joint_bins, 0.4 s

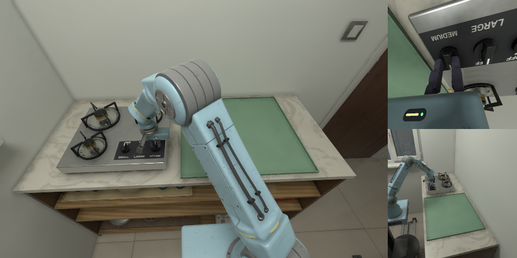R joints -39 39 -2 97 -12 51 24, 484 329 957, 0 -1 -100, 1 100 -1, 18. Torso joints 553. Base. Camera 20 181 1541, 68 -4 -73, -5 -100 0

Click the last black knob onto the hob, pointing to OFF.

128 126 128 127 127 131 127 80 128 128 128 128
